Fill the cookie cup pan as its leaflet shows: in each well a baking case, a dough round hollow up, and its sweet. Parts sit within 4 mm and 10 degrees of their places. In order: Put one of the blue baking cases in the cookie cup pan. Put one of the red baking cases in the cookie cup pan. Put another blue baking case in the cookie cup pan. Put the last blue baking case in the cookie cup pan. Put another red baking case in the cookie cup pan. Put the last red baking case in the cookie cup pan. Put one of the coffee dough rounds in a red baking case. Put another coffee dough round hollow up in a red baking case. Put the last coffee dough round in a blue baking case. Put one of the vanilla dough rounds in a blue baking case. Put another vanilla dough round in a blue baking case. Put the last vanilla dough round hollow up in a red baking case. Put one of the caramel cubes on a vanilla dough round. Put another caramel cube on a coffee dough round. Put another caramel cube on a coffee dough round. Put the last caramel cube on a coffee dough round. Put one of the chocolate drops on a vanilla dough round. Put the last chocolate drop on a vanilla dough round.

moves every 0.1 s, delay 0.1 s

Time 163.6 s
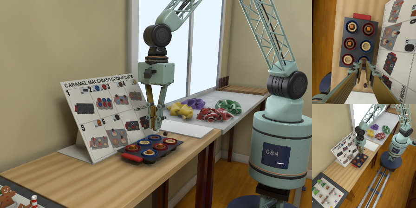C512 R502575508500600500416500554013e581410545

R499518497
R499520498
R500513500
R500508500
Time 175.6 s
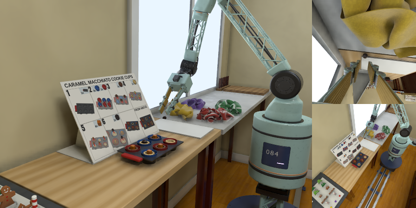C512 R516586604458564435584500445031e578419642

R501515500
R501508500
hold
R500500500
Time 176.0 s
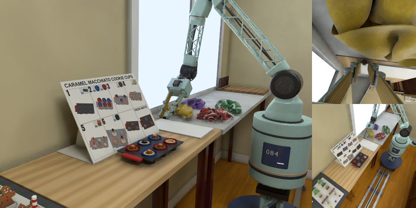C512 R516591604458564436584500445031e575422644

R499500500501500500481
hold
hold
hold
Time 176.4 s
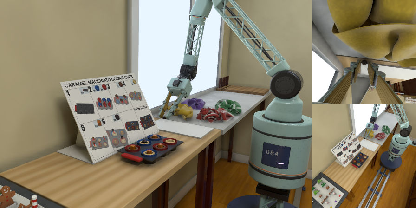C512 R516591605458564436584500445019e575421643

hold
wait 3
R500496499500500499490
R500492498502500498500
R499491495507500496500
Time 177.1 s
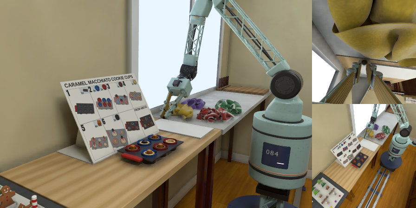C512 R516590604458565436584500445018e577420642

R498494493511500493500
R497496490515500490500
R497497489517500488500
R496497489517500488500
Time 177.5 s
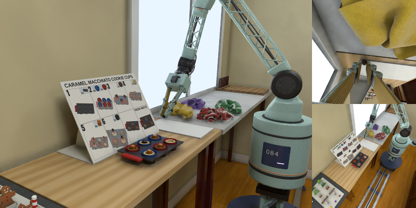C512 R515587601466578447584499445017e582409624

R496498491517500489500
R496499491515500491500
R496499492513500492500
R497499493512500493500
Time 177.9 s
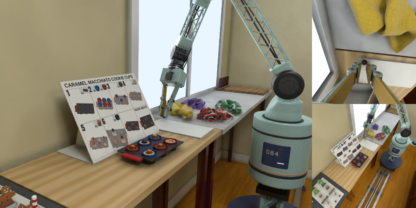C512 R514587597479592467584499445017e585404608

R498500493511500493500
R498500493511500493500
R498500493511500492500
R497499493511500493500
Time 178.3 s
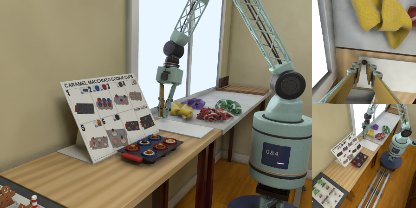C512 R513586594490598483584500445017e584403598

R498501493511500492500
R498501493512500492500
R498502493512500492500
R499504494511500493500
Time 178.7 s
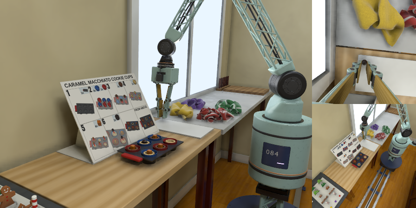C512 R512586591501600500584499445017e579405588

R499506496508500495500
R500508498
R500507500
hold
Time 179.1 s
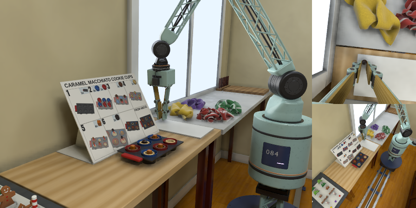C512 R511589590505600507584500445017e575408584

R500500500500500500519
hold
hold
hold
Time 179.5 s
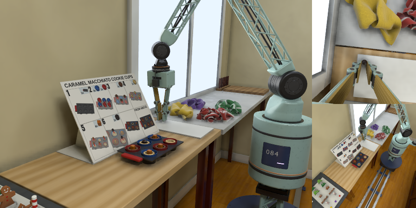C512 R511589590505600507584500445029e575408584

hold
hold
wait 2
R500495500
R500488500500500500497
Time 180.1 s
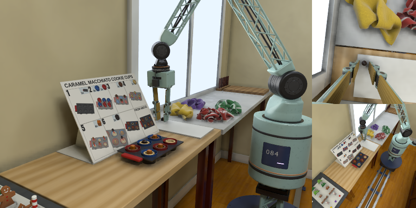C512 R511589590505600507584500445037e575408584

R500481500499499501500
R501478501498498501500
R502480502497495502500
R501485502496492502500
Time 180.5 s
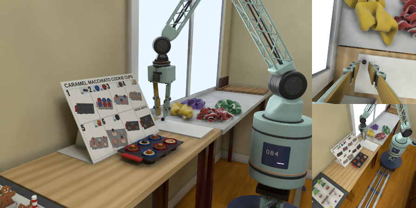C512 R511581590503600506585500447034e583403585

R501491503495492502500
R502494504496494502500
hold
R501500501
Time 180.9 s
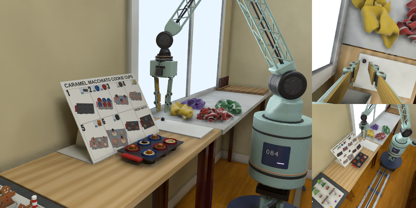C512 R512577591500600500590500457034e587401588

hold
hold
R501508500
R501517501
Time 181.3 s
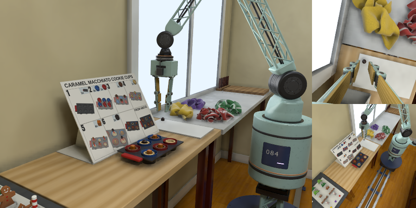C512 R512578591500600500590500456034e586401588

R500522501
R501520501
R500515500
R500511500
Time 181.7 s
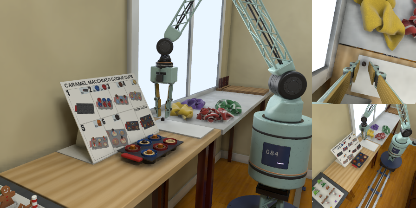C512 R513587592500600500590500456034e580405589

R500507500
hold
hold
hold
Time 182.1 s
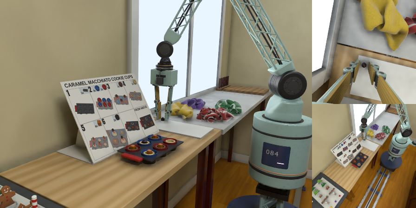C512 R513588592500600500590500456034e579406589

R500500500500500500480
hold
hold
hold
hold
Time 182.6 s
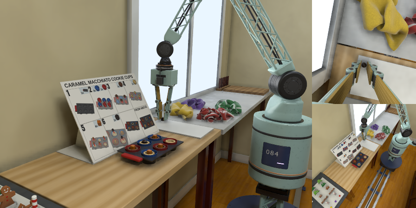C512 R513588592500600500590500456018e579406589

hold
R500500500500500500493
R500500500500500500504
hold
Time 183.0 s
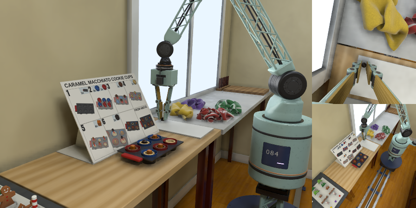C512 R513588592500600500590500456018e579406589

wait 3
R500494500
R500486499
R501476498
R500471496
R500469484
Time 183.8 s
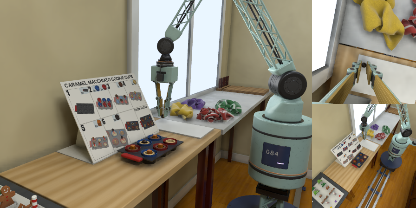C512 R513581591499600500590501456018e586401588

R500472469
R501481453
R502491442
R502498437
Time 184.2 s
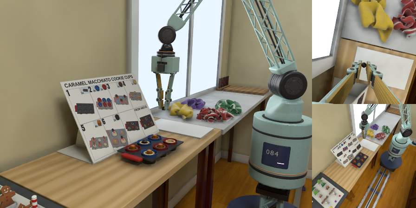C512 R513571576499600501590501456018e592398578

R502499435
R502500436
R502501436
R503501436
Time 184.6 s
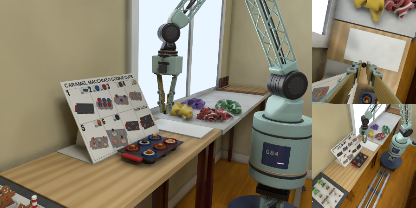C512 R515570549499600503590502456018e593399565

R503501436
R502501437
R501501438
R502502443
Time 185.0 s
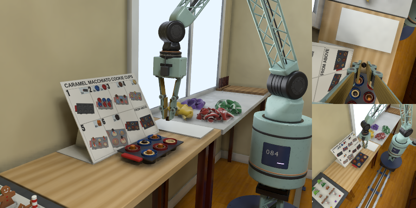C512 R516570519500600502590501456018e592402551

R502504450
R501507460
R501509469
R501511480
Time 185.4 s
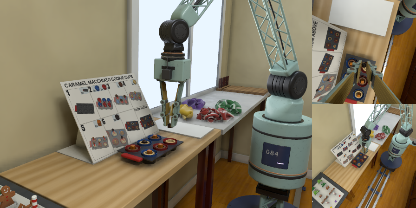C512 R517572502500600502590501456018e591405541

R500510489
R499506496
hold
hold
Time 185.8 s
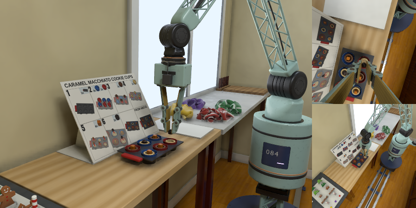C512 R517575498500600500590500456018e589407540

hold
R501509501
R502518501
R501519501
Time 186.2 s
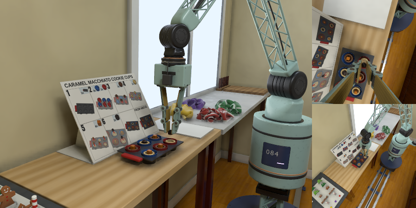C512 R518577498500600500590500456018e587408539

R500513501
R500507500
R500504500500500500515
R500501500500500500508
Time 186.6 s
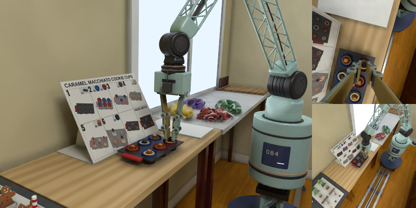C512 R518583498500600500590500456018e585410538

hold
hold
hold
hold
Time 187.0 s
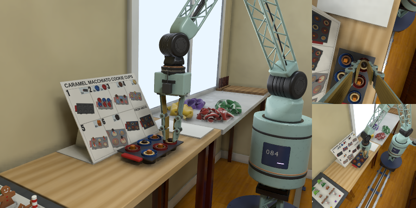C512 R518583498500600500590500456026e585410538

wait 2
R500493500
R500484500500500500540
R500473500500500500540
R500466500500500500540
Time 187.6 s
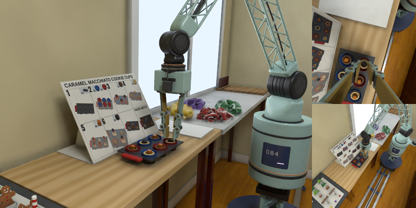C512 R518578498500600500590500456028e589407540

R501459500500500500540
R500455500500500499540
R500458500500500499540
R500465500500500499540
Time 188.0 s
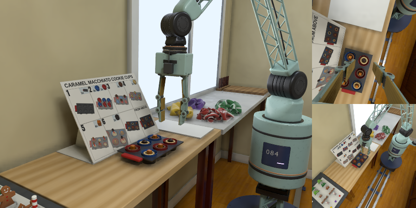C512 R518560498499600499590500456083e598400545

R500475500501500499540
R500484500501500499540
R499493499500500499540
R500498500500500500540
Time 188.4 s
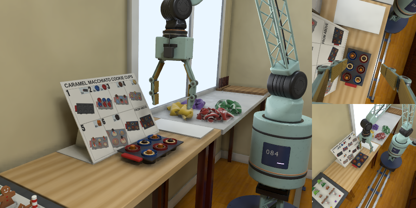C512 R518550498500600500590500456141e602398547

R500501500500500500528
hold
hold
hold
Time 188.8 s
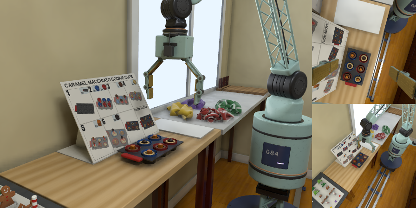C512 R518550498500600500590500456176e602398547

hold
hold
hold
hold
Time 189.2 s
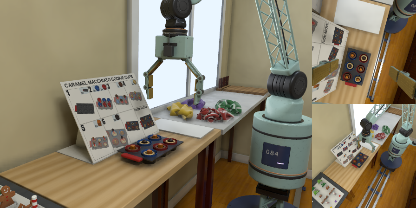C512 R518550498500600500590500456176e602398547

hold
hold
hold
hold
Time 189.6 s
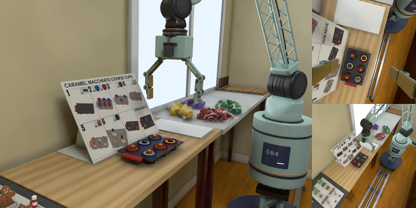C512 R518550498500600500590500456176e602398547

done
